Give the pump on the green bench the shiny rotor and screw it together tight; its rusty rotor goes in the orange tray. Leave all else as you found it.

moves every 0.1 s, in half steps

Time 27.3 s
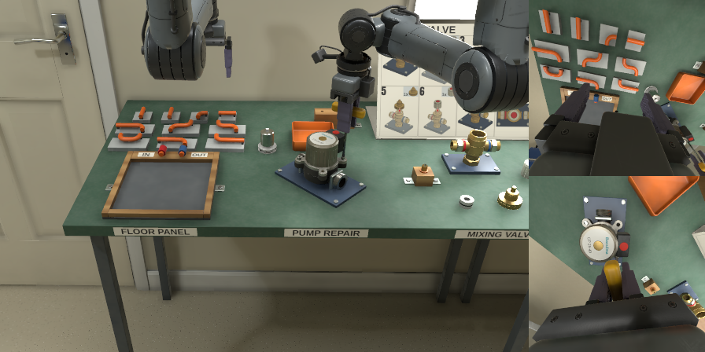C535 R545641500499600500555500584021e586581430 L465633554500600500600500498094e462583463

R500492500500540500500
R500496500500566500500
R502498501500590500500e536496492
R500500500502608501500
R500500500502614501500
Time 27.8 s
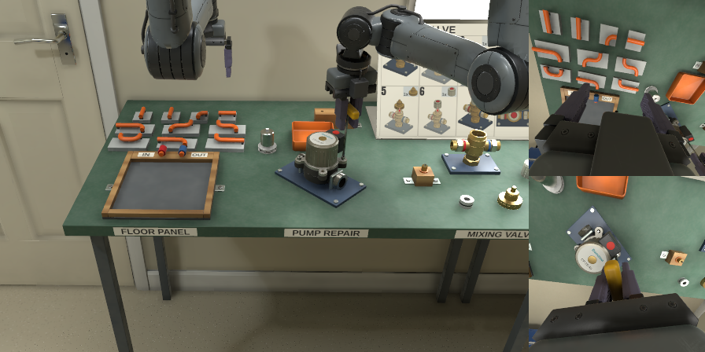C535 R545640500500600501598500520021e591580428 L465633554500600500600500498094e462583463

R500500500500614500500
R498500499500614500500
R500500500500614500500
R502498501500616500500
R500498500500616500500
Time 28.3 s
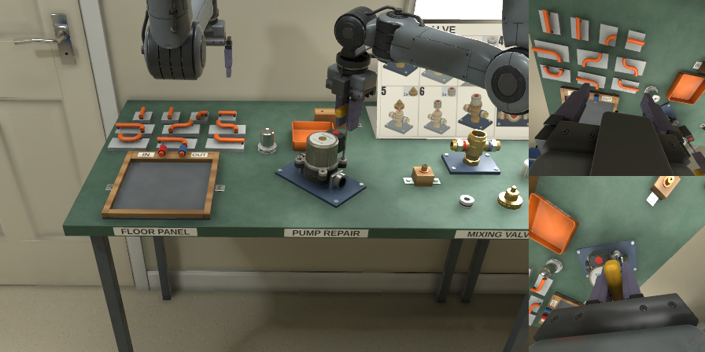C535 R545640500500600500563500422021e598580428 L465633554500600500600500498094e462583463

R500500500500614500500
R500500500500614500500
R500500500500616500500
R500500500500616500500
R502500501500616500500
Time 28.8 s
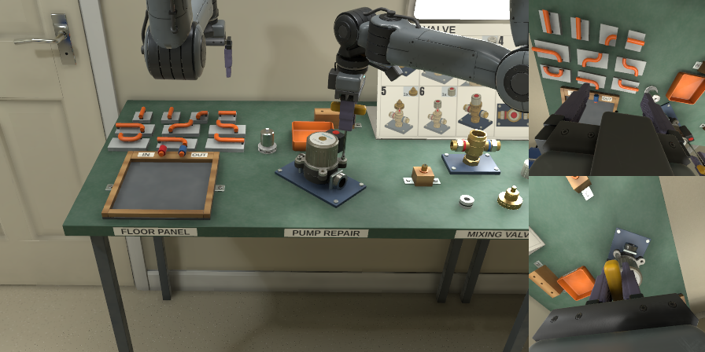C535 R545640500500600500459500409021e602579429 L465633554500600500600500498094e462583463

R500500500500616500500
R500500500500614500500
R500500500500614500500
R500500500500616500500
R500500500498616499500
